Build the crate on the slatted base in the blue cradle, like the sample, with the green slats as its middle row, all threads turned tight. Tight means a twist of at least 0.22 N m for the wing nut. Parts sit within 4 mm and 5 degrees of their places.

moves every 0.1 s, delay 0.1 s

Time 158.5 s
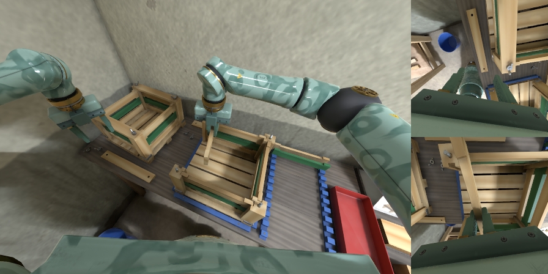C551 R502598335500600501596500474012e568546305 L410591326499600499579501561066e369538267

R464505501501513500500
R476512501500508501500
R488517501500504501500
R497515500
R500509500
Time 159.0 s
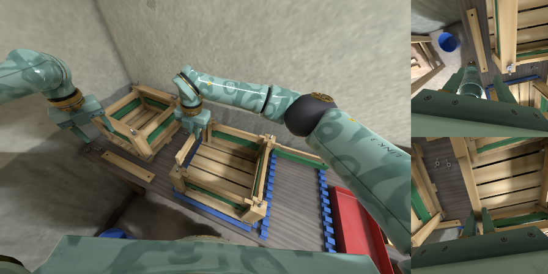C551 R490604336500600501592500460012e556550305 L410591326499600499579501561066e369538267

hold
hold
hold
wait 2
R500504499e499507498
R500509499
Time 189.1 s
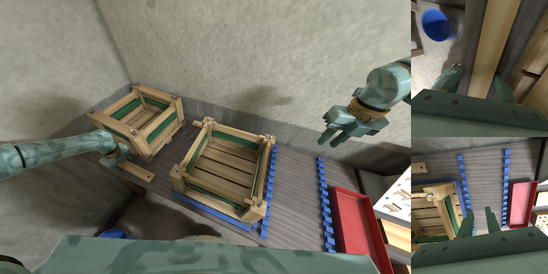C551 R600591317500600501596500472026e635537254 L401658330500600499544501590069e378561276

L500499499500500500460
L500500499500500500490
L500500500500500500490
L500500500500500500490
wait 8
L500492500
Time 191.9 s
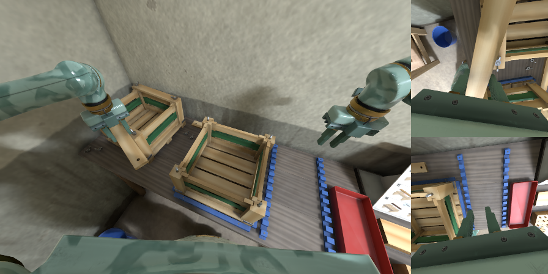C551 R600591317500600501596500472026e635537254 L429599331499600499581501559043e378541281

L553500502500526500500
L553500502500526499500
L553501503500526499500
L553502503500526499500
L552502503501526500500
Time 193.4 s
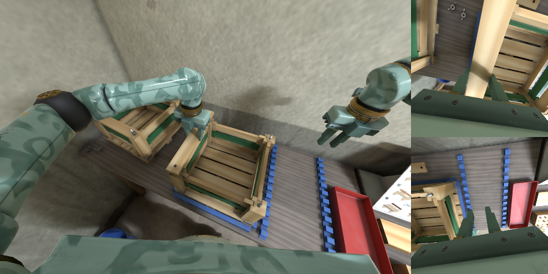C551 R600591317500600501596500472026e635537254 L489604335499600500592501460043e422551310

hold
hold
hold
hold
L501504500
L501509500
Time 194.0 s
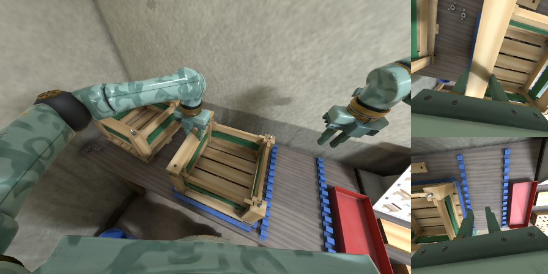C551 R600591317500600501596500472026e635537254 L489605335499600500592501460043e422551309

L500512499500500499500
L499513499
L499512499
L500511500
L500506500
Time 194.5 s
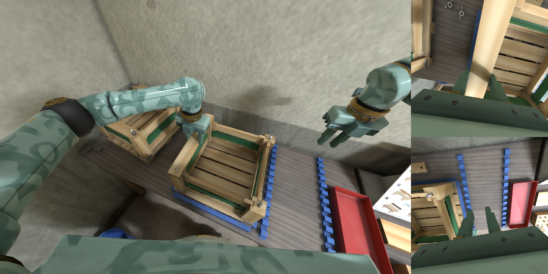C551 R600591317500600501596500472026e635537254 L489612335500600500592500460043e422556308

hold
hold
L500502499500500500519
hold
hold
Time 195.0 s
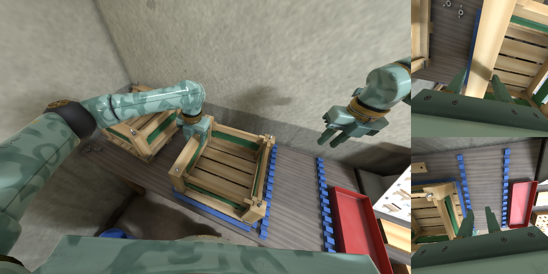C551 R600591317500600501596500472026e635537254 L490613335500600500592500460062e422556308

L499499500
hold
hold
hold
L500491500
L498482500500498500500
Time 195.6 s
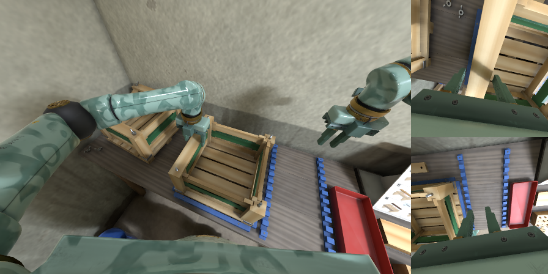C551 R600591317500600501596500472026e635537254 L489612335500600500592500460062e422555309

L491480500500492500500
L483482501500485500506
L472487504500476500500
L464493505500468500500
L460495506499465500500
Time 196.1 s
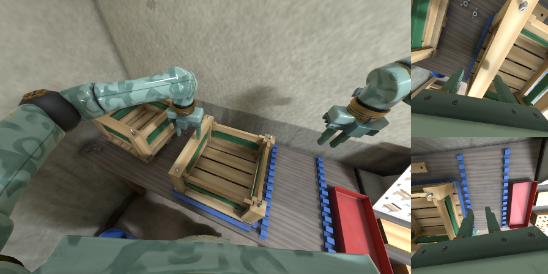C551 R600591317500600501596500472026e635537254 L480603336500600500599500489068e412548307

L459495506499465500500
L459496505500465501500
L459495505500464501500
L460495505500464500500
L459496506500464500500
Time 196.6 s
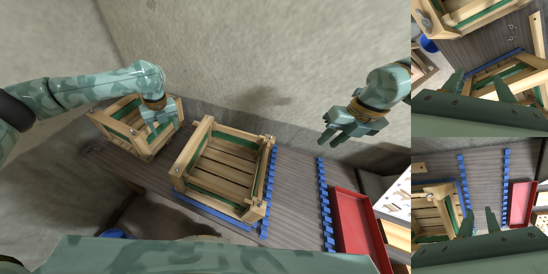C551 R600591317500600501596500472026e635537254 L457601339500600500584500555068e396542299

L460496506499465500500
L460496505499465500500
L459496506500464501500
L459498506500464501500
L460498505500465500500
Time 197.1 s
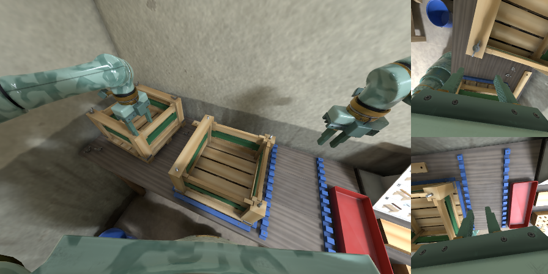C551 R600591317500600501596500472026e635537254 L435599343500600500530501595068e385539290

L460499505500464500500
L461500505500466500500
L464500505500469501500
L473501504500476501500
L482502502500484500500
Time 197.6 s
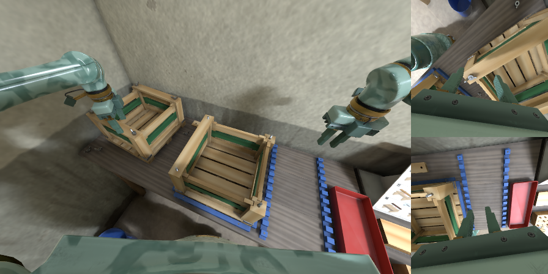C551 R600591317500600501596500472026e635537254 L414599346499600499467500594068e379538283

L491502501500492500500
hold
hold
hold
hold
hold
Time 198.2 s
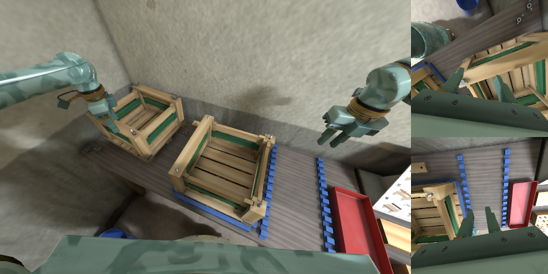C551 R600591317500600501596500472026e635537254 L411600346499600499457500590068e378538282

B500501495
B500504485
B499506475
B499508465
B500511456
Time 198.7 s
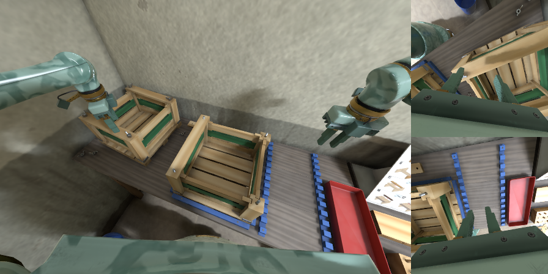C551 R600591317500600501596500472026e635537254 L411600346499600499457500590068e378538283

B500513448
B499514441
B499516433
B500517429
B500518426
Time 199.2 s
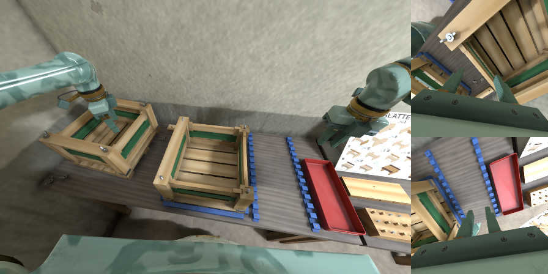C551 R600591317500600501596500472026e635537254 L411600346499600499457500590068e378538283

L500500500 B499519423
B499519422
B500518423
B500518424
B500518428
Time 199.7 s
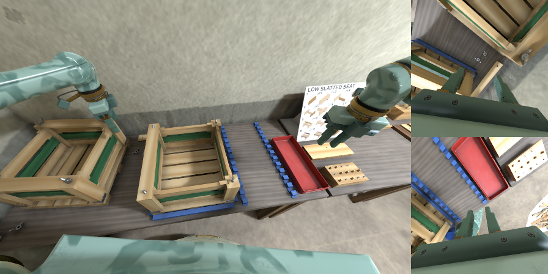C551 R600591317500600501596500472026e635537254 L411600346499600499457500590068e378538283

B500516433
B499515438
B499513445
B499511454
B500509463
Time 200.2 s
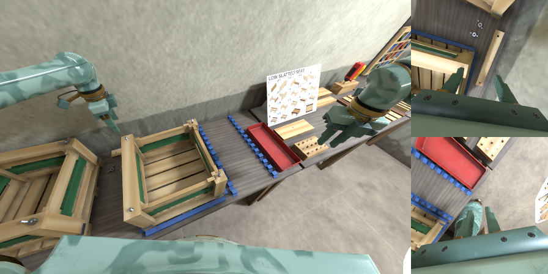C551 R600591317500600501596500472026e635537254 L411600346499600499457500590068e378538283

B500507473
B500504484
B500501493
hold
hold
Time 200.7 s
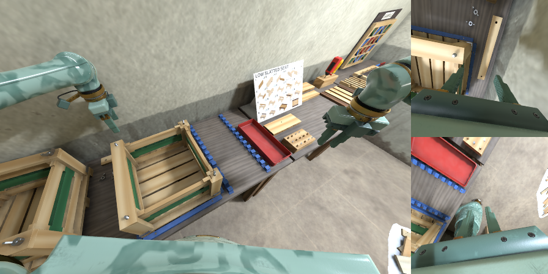C551 R600591317500600501596500472026e635537254 L411600346499600499457500590068e378538283

hold
hold
L501505505
L502513511
L502526514
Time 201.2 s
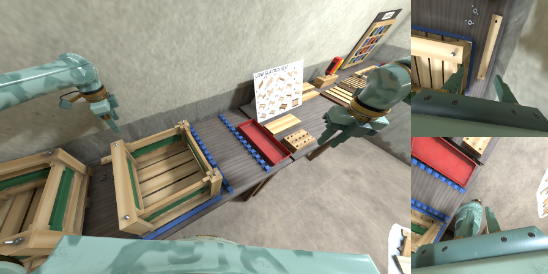C551 R600591317500600501596500472026e635537254 L411603349500600499457500590068e380539285

L501538514
L500546511
L498549509501499500500
L498551507
L499551505
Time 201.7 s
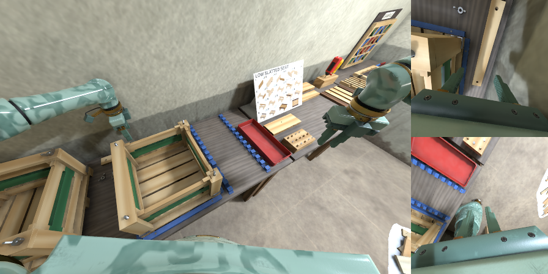C551 R600591317500600501596500472026e635537254 L411628354500600499456501590068e387551290

L499548504
L499544503
L499535502e514516506
L499523501
L500510500
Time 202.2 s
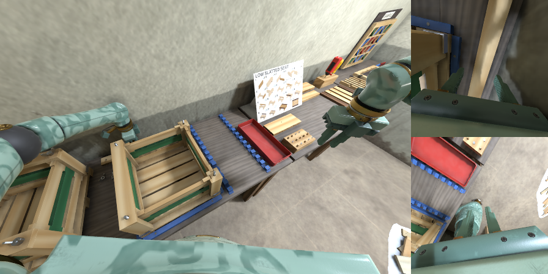C551 R600591317500600501596500472026e635537254 L410649356500600499457501590068e395561294

L500503499
hold
hold
L500504500
L500510500
L500515500
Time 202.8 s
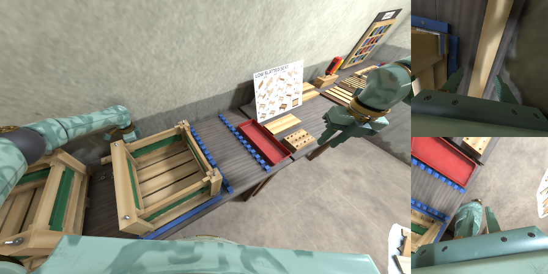C551 R600591317500600501596500472026e635537254 L410651356499600500456500590068e396563294

L499517499
L500514499
L500509499
L500504500
L500501500
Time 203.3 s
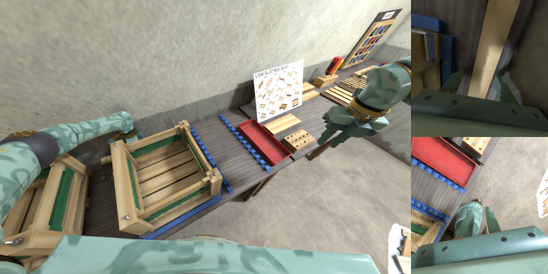C551 R600591317500600501596500472026e635537254 L410658356499600499457500590068e399567294

hold
L499500499500500500460
L500500500500500500460
L500499500500500500460
L500499500500500500460
